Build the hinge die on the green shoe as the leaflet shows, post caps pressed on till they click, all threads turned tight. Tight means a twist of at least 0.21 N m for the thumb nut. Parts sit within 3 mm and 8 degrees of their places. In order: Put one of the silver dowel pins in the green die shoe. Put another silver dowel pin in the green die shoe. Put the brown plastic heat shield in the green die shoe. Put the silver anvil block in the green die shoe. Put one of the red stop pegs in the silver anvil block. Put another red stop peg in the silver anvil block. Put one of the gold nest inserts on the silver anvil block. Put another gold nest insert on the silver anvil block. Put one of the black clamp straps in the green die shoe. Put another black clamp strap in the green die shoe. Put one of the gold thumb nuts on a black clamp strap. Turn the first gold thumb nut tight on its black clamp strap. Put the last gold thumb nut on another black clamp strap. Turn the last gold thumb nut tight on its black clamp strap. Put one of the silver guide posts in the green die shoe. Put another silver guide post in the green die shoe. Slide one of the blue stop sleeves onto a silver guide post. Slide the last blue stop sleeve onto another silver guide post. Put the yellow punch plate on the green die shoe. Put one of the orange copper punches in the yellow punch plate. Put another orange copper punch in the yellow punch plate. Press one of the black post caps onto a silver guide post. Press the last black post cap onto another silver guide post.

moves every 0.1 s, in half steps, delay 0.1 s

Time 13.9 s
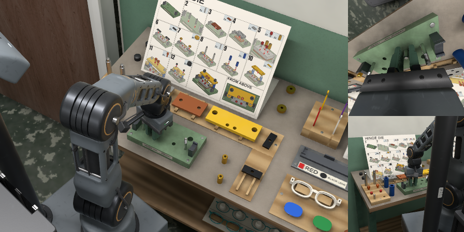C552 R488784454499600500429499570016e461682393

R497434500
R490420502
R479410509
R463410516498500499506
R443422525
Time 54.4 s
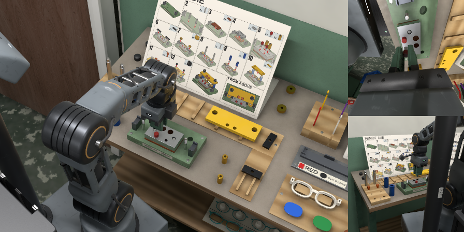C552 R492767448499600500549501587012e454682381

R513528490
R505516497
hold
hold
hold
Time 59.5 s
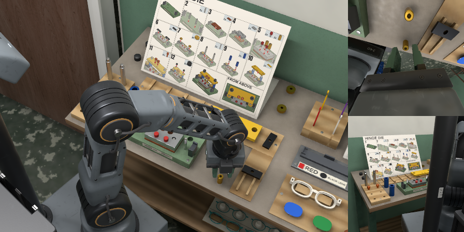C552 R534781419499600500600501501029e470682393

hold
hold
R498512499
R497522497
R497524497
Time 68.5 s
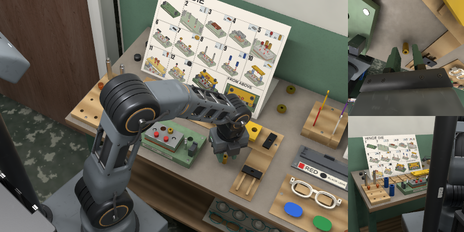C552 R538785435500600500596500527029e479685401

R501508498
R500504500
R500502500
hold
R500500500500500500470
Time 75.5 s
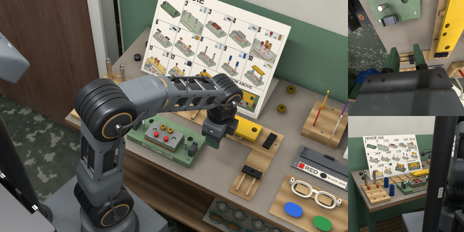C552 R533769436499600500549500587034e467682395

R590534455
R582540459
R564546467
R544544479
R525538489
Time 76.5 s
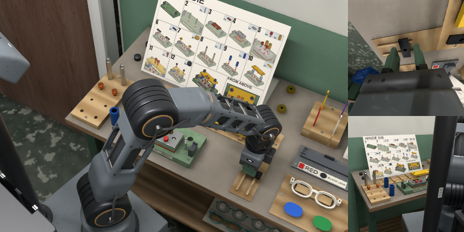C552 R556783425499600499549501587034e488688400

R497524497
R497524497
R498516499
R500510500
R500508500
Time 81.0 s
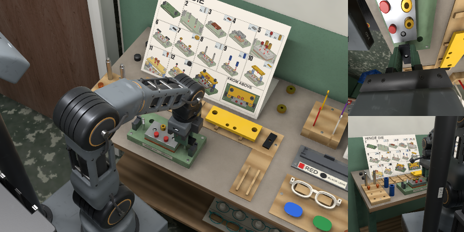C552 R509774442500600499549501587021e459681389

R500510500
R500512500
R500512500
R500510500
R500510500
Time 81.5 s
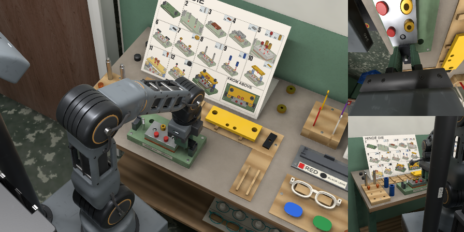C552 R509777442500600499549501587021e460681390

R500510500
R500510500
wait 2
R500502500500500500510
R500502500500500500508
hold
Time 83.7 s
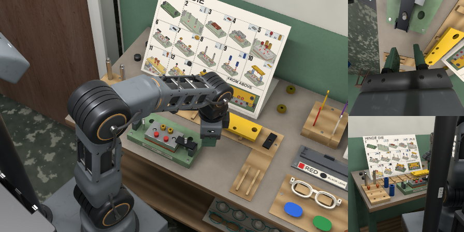C552 R527769439500600499501501600034e464682393

R549504494500462500500
R551506495500462500500
R552506497498462499500
R554510501500462497500
R554512504501462498500
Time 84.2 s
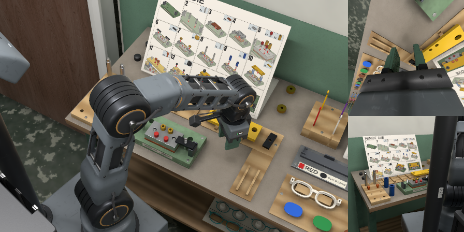C552 R541770438499600499465501594034e474683398

R556514505500462500500
R556516508500462500500
R559520513500462500500
R564524517500464500500
R571532531501464498500
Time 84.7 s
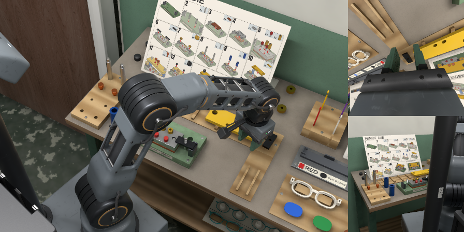C552 R556775440499600499434500575034e487688404

R572538542500464497500
R562538547500474497500
R548534545500484500500
R530524538
R518516528501498498500
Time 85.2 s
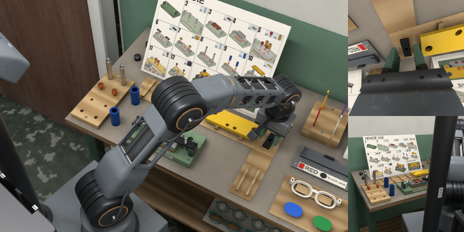C552 R573784451499600499418500557034e503700414

R507508514
hold
hold
R500500500
R500502500
R501512498
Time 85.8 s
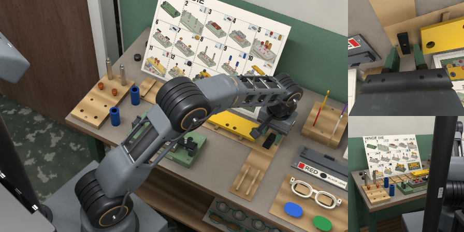C552 R574786454500600499417500556034e506703416

R500522497
R500522497
R501512498
R500508500
R500506500
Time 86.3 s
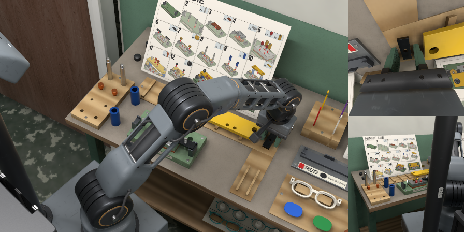C552 R574790453500600499417500556034e507704416

R500504500
hold
R500500500500500500466
hold
hold
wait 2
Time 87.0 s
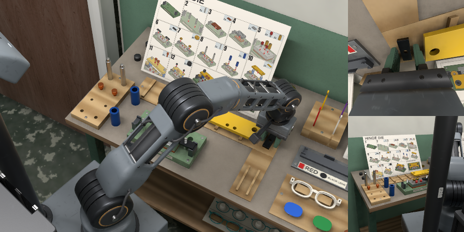C552 R574791453500600499417500556034e507704416

hold
hold
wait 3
R494482495
R488462490500502500500
R470446483500508500500
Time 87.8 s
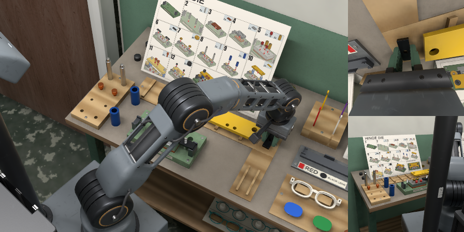C552 R574790453500600499417500556021e506704416

R451440480500516500500
R432436485500526500500
R418442492499534502500
R413452498499538502500
R413462501500538500500
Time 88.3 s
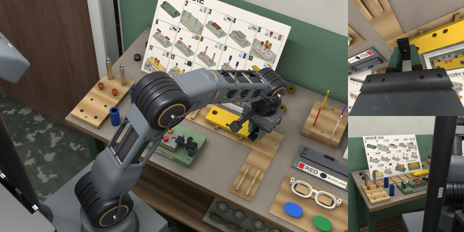C552 R562775449500600500427500568021e492691409

R417468503502538501500
R417472506500538503500
R417478509499538502500
R419482510499538502500
R419484510502538501500
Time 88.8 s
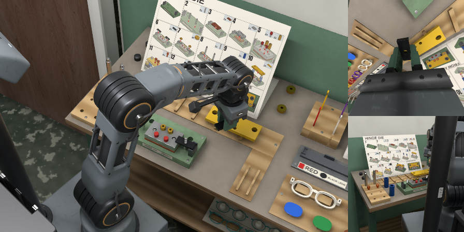C552 R536765450500600499459501591021e474684401

R421486510502538501500
R420490511499538502500
R419492513499540502500
R422494513502538501500
R422496513502538501500
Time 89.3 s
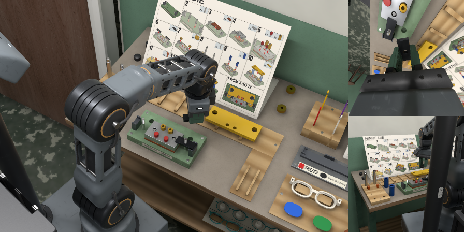C552 R514762452500600499494501600021e462682393

R422500515500538503500
R422504515499538502500
R422510515500538500500
R425514515502538501500
R434520513502532501500
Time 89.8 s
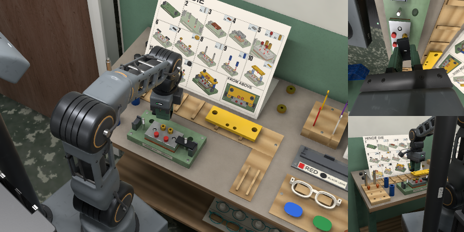C552 R493763456501600499530501596021e457682386

R447526513502526501500
R464528509499518502500
R482526506499510502500
R493516502
hold
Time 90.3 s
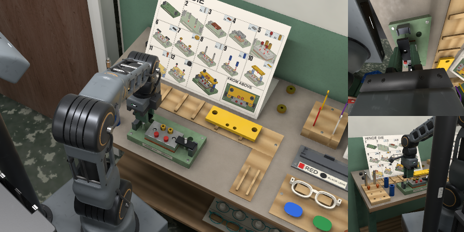C552 R481769458500600499549501587021e458681387

hold
hold
R501500498
R503502497
R503504497
R501508498
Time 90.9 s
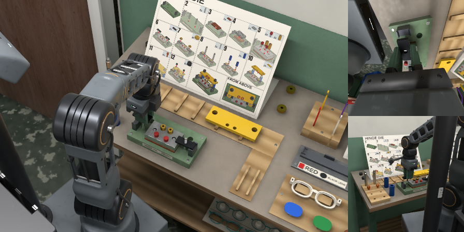C552 R481770458500600499549501587021e458681387

R500510500
R500512500
R500512500
R500510500
R500510500
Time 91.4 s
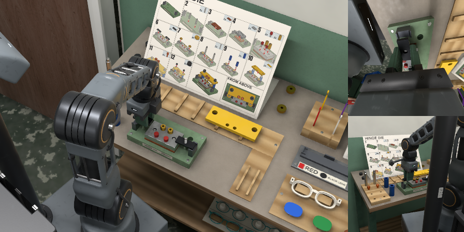C552 R481773458500600499549501587021e458681388

R502510501
R502510501
R500510500
R498512499
R500512500
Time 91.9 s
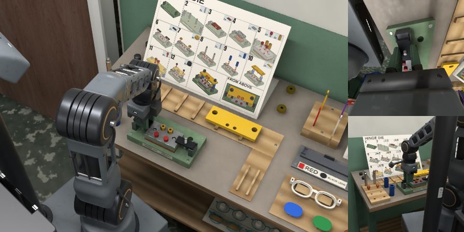C552 R481776458500600499549501587021e459681390

R500510500
R500510500
R500508500
hold
hold
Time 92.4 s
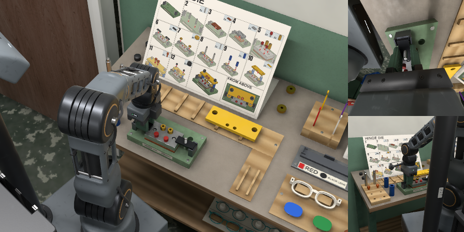C552 R481779458500600499549501587021e460681391

R500500500
hold
hold
hold
R500500500500500500510
R500500500500500500508
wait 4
R502494501
R503476500500498500500
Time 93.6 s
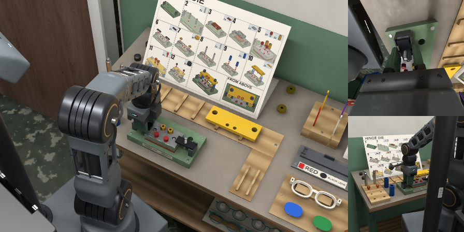C552 R481779458500600499549501587029e460681391

R513462497500492500500
R528456495501482498500
R542460496500472497513
R552468497498466499500
R558478496498464499500
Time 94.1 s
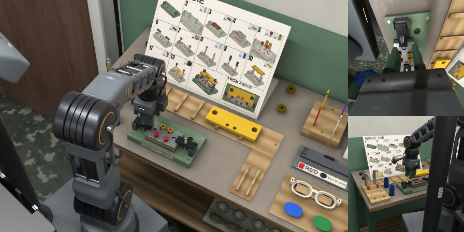C552 R487770457501600500538500593029e458681387

R559484495500462497500
R558488496500462497500
R558492499498462496500
R558494499498462496500
R557496498500462497500
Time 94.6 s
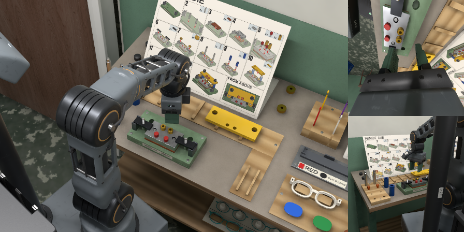C552 R503765457502600499503501600042e460681391

R558498499501464498500
R560498500501464496500
R558500499501462496500
R557502501500462497500
R558502502500462497500
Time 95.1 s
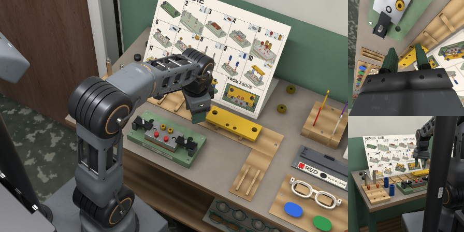C552 R518765457504600501468500595042e465682397

R558502502503462497500
R558502502503462497500
R557504503500462497500
R557506506500462497500
R559508505503462497500
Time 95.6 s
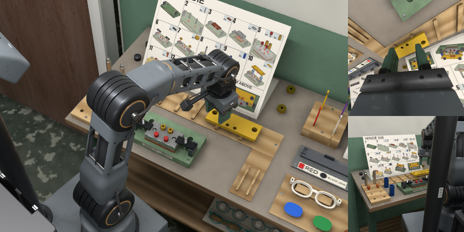C552 R534765458505600504436500577042e473684403

R559508505503462497500
R559508508501462498500
R558510509501462498500
R556512511501464498500
R558512512503464497500
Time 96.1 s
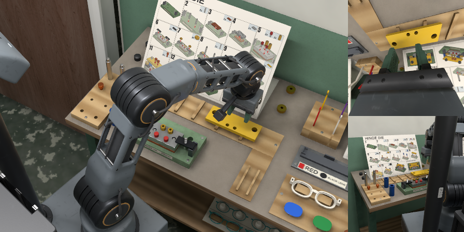C552 R550768460504600507413500549042e484688408

R559512513504462498500
R558514515503462500500
R557516519501462498500
R559520523501462498500
R559522526503464500500
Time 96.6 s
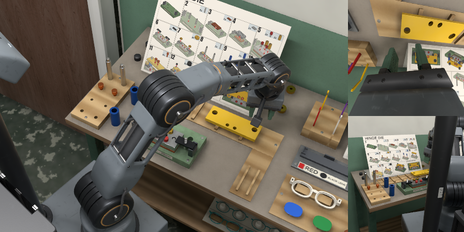C552 R566772464501599510401500515042e498697415

R560526532503464500500
R561530543503462500500
R556536552503466500500
R542536556503476500500
R526530553501484498500
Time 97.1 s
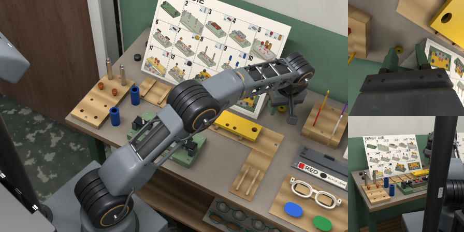C552 R583779474496599512402499481042e513715424

R512522542501492498500
R507514526
R503506513
hold
hold
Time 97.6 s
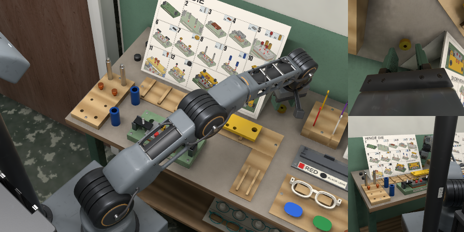C552 R586785484496599512404499473042e518729430

hold
R503510497
R502520494
R502528494
R501526498
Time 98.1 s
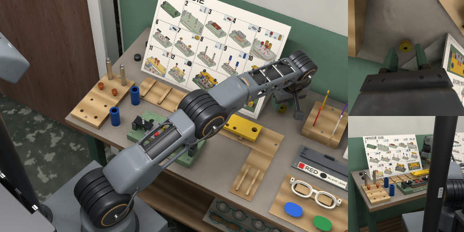C552 R587787483496599513404499473042e518729430

R500520500
R500510500
hold
hold
R500500500500500500460
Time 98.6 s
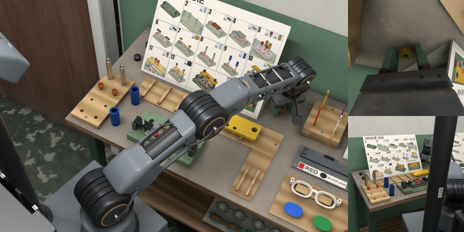C552 R587791483496599513404499473042e519730430

R500500500500500500460
R500500500500500500460
hold
R500500500500500500465
hold
hold
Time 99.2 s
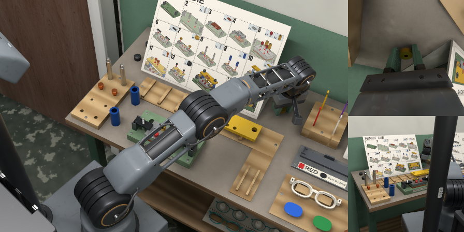C552 R587791483496599513404499473028e519730430

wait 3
R501484493
R501466483
R494448466
R483440455
R464436446
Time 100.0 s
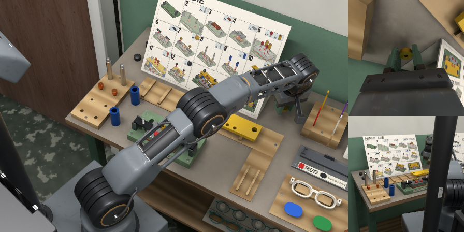C552 R586783478496599513404500473028e517724427

R447440445
R431446445
R422452450
R414460454
R410468458
